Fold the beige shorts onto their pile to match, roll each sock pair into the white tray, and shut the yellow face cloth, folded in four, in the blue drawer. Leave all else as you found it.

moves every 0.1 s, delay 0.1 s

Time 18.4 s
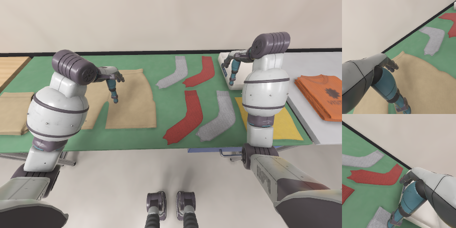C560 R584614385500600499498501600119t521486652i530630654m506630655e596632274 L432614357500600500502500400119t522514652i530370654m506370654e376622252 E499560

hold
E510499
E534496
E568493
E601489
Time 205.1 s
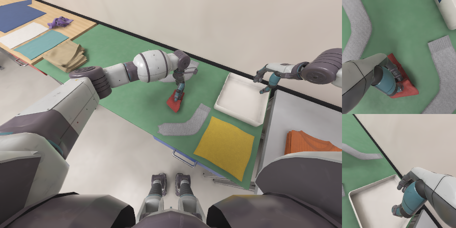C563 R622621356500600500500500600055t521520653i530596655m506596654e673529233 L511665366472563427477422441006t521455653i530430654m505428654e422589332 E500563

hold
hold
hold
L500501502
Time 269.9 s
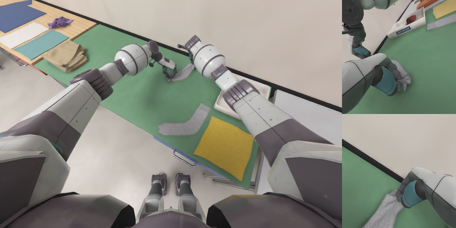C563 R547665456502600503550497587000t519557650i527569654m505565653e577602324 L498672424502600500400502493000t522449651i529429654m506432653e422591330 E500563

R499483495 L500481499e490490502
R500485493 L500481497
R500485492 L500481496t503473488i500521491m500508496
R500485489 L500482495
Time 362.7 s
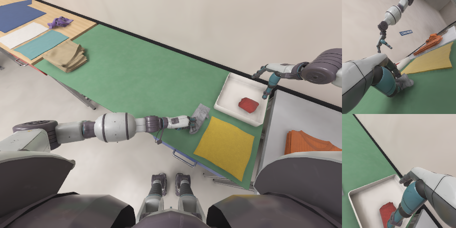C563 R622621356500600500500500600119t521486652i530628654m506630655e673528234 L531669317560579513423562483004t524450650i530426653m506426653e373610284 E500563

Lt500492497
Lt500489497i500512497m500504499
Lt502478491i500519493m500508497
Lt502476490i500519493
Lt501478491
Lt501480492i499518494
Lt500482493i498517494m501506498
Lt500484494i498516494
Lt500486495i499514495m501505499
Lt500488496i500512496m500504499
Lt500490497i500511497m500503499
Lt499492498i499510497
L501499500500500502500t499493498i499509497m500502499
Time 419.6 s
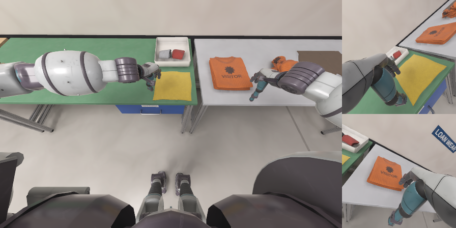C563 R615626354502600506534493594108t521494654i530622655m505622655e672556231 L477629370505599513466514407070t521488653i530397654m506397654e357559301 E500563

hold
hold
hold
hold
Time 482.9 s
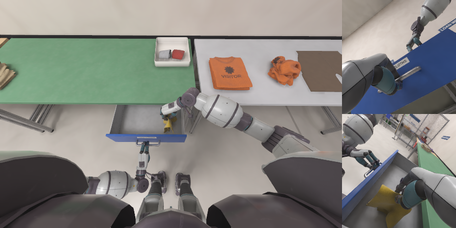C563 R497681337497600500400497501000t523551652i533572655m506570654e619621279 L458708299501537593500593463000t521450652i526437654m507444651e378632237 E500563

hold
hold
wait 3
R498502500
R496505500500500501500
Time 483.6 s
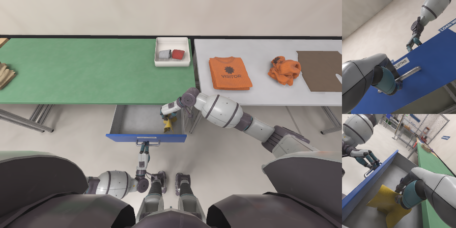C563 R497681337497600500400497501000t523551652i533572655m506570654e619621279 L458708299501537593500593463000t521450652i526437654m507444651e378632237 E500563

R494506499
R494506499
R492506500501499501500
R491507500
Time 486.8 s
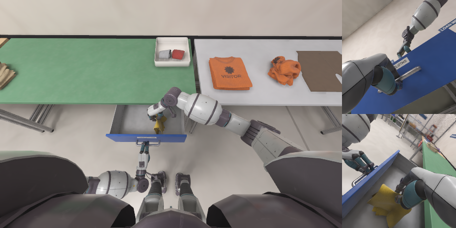C563 R477684337502600501400502496000t524551652i533572655m506570654e601627289 L458708299501537593500593463000t521450652i526437654m507444651e378632237 E500563

R507484500499495501500
R507485499499494501500
R506486499499493501500
R505486500500492501500
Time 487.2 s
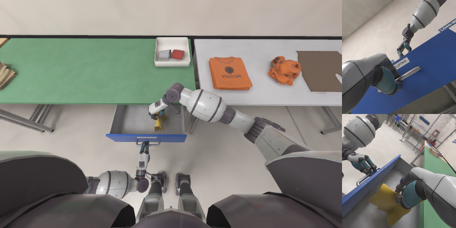C563 R480677337500600500401500488000t524551652i533572655m506570654e604624291 L458708299501537593500593463000t521450652i526437654m507444651e378632237 E500563

R505487500500490500500
R505488500500488500500
R505488500499487500500
R504488500499487500500
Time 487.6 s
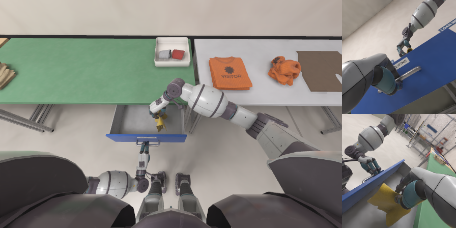C563 R482672337500600501404500473000t524551652i533572655m506569654e605620295 L458708299501537593500593463000t521450652i526437654m507444651e378632237 E500563

R504488500500487500500
R504488500500487500500
R504488500499487499500
R504489501499487499500
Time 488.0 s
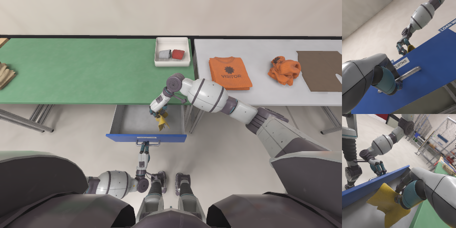C563 R484667337499600501410500456000t524551652i533572655m506569654e604616300 L458708299501537593500593463000t521450652i526437654m507444651e378632237 E500563

R504491501500486499500
R504493501500486500500
R503494500500486500500
R503495500499486499500
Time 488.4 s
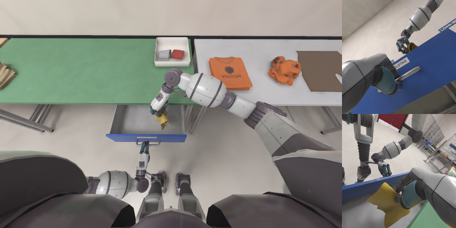C563 R485663338499600501421500439000t525550652i533572655m506569654e602613305 L458708299501537593500593463000t521450652i526437654m507444651e378632237 E500563

R503496501499486499500i496477490
R503497501499485500500
R503497502500485500500
R503498503499485500500
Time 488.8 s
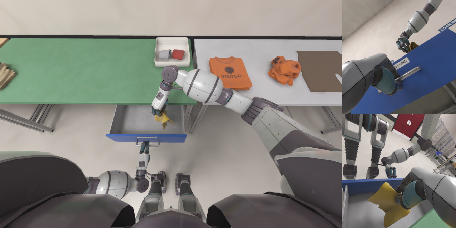C563 R487662338499600500436499423000t524551652i529572655m506568654e599611309 L458708299501537593500593463000t521450652i526437654m507444651e378632237 E500563

R503498503499485500500
R503498505499485499500
R503498505500486499500
R502499505500486500500
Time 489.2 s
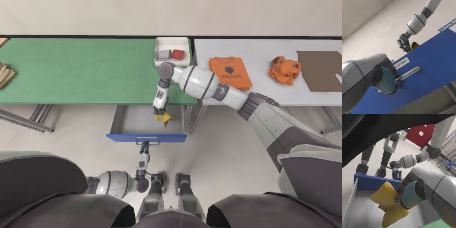C563 R488661340499600499454498411000t524551652i528573655m506568654e594608313 L458708299501537593500593463000t521450652i526437654m507444651e378632237 E500563

R502499505499487500500
R502499506499487499500
R502498506500487499500
R502499506500488500500
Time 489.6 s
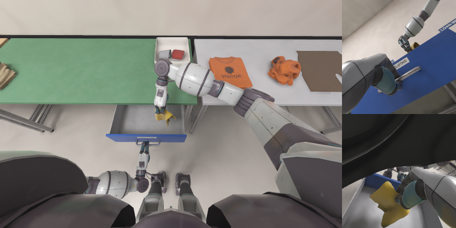C563 R489661342499600498472498404000t524551652i528573655m506568654e589606317 L458708299501537593500593463000t521450652i526437654m507444651e378632237 E500563

R502500505499489500500
R501499505500490500500e491491510
R501498506500490500500e492488512
R501499506500491499500e493486512
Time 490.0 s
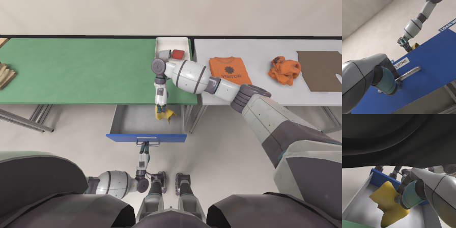C563 R489660344499600497487497401000t525551652i528573655m506568654e585603321 L458708299501537593500593463000t521450652i526437654m507444651e378632237 E500563

R501500504500492499500e494487511
R501499504500493500500e495487510
R501500502500495500500e497492506
hold
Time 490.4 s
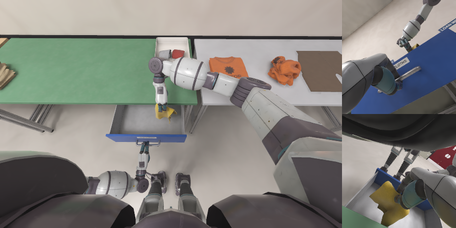C563 R490661346500600497498497400000t525551652i528573655m506567654e583598325 L458708299501537593500593463000t521450652i526437654m507444651e378632237 E500563

hold
R500499500
hold
hold
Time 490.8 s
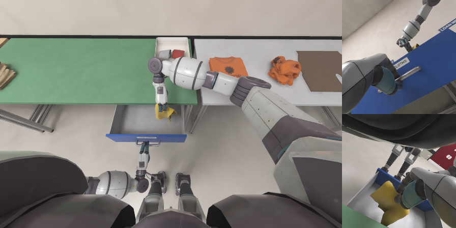C563 R490660346500600497499497400000t525551652i528573655m506567653e582597326 L458708299501537593500593463000t521450652i526437654m507444651e378632237 E500563

hold
hold
hold
hold
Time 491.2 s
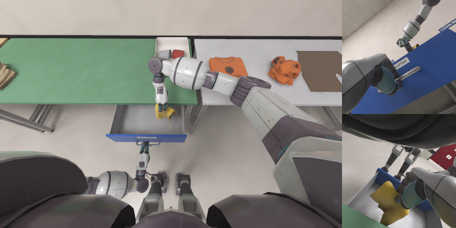C563 R490660346500600497499497400000t525551652i528573655m506567653e582597326 L458708299501537593500593463000t521450652i526437654m507444651e378632237 E500563

hold
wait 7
R500500503499500500500e499495503
R500500508498500500500e497490506
R500499512498500500500e495488508
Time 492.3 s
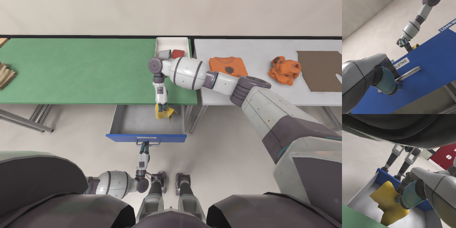C563 R490661347500600496499496400000t525551652i528573655m506567654e582596326 L458708299501537593500593463000t521450652i526437654m507444651e378632237 E500563

R501500513498500500500e494489508
R501500514498500500500e493492507
R500500516498500500500e491495505
R500500516497500500500e489497504
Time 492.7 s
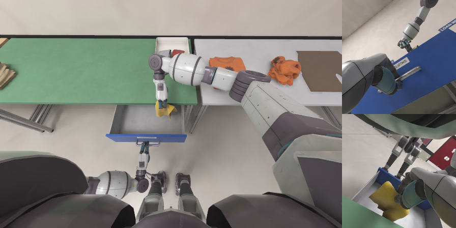C563 R490661352500600493499493400000t525551652i528573655m506567654e580592330 L458708299501537593500593463000t521450652i526437654m507444651e378632237 E500563

R500500517497500500500e488495505
R500500518498500500500e488489508
R500500518498500500500e487484510
R500500518497500500500e486487509
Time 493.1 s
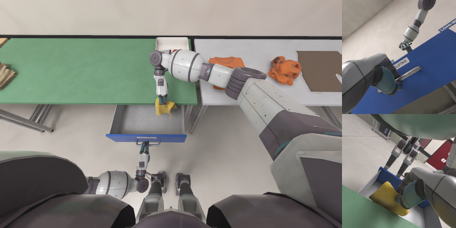C563 R490661359500599489499489401000t525551652i528573655m506568654e575589332 L458708299501537593500593463000t521450652i526437654m507444651e378632237 E500563

R501501518497500500500e484492506
R500503517497500500500e483492506
R500501518497500500500e482487508
R500502517497500500500e480490507
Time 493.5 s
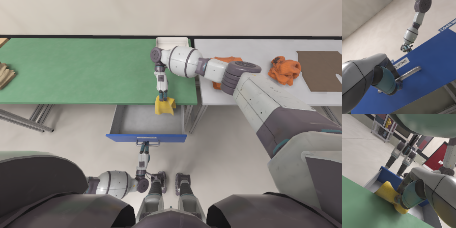C563 R490662366500599484499484401000t525551652i528573655m506568654e568585335 L458708299501537593500593463000t521450652i526437654m507444651e378632237 E500563

R500503515497500500500e480496504
R500503515497500500500i501475490
R501504514497500500500
R500504513
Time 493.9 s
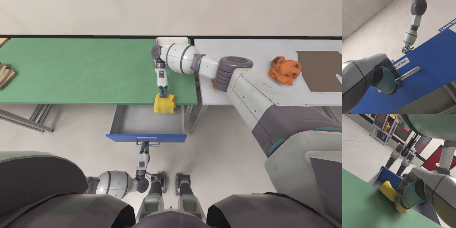C563 R490663373499598479499478402000t525551652i529573655m506568654e559583337 L458708299501537593500593463000t521450652i526437654m507444651e378632237 E500563

R500503512499499499500t500529487
R500502510498499499500
R500503508
hold
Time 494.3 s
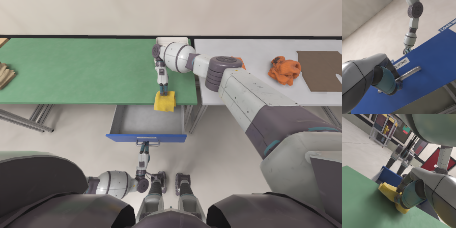C563 R490664378500597475499475403000t526551652i530573655m506568654e550582337 L458708299501537593500593463000t521450652i526437654m507444651e378632237 E500563

R500500501500500500500m500491495
hold
hold
hold
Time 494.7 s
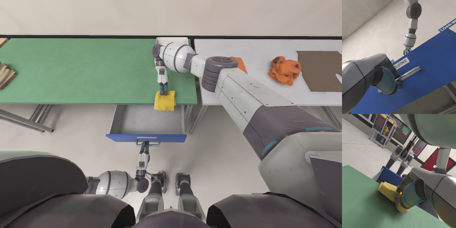C563 R490664379500597474499474404000t526551652i530573655m506568654e547582337 L458708299501537593500593463000t521450652i526437654m507444651e378632237 E500563

R500500500
hold
hold
hold
